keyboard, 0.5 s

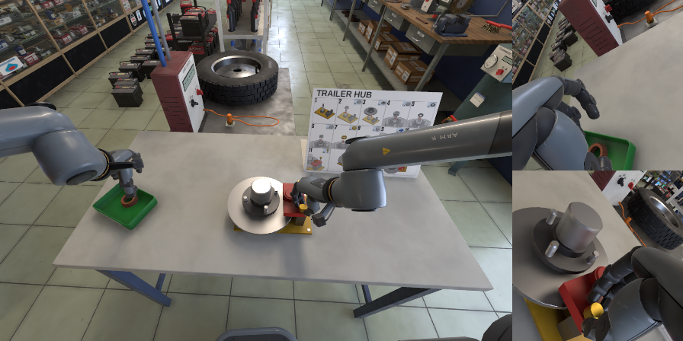R 131 512 313, -1 100 0, -47 0 88, 16, tips 17 31 123, 25 64 125, 6 63 124, -13 40 66. L -320 443 350, 0 100 1, 29 1 -96, 29, tips 18 -16 108, 27 -78 109, 6 -44 75, -13 -40 66. Head -2 49. Camera 1480, 0 75 66, 100 0 0

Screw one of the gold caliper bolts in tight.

R> e1 x16 thumb 1 14 -4 index -1 -7 -2 middle 0 -6 -2 ring 0 0 -2
